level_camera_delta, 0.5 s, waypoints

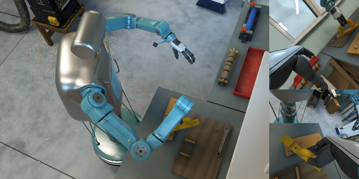R 22 1324 608, 4 94 -34, -15 34 93, 17, tips 15 29 125, 22 60 126, 4 62 125. L 77 1302 977, 27 93 -26, -68 38 63, 96, tips 15 12 123, 21 -106 124, 4 -106 125. Base. Camera 1473, -14 84 52, 99 16 0

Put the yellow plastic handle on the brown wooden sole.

R473494550500431500485t504517495i499488495m501497499 L500500500m500500500 B500500500
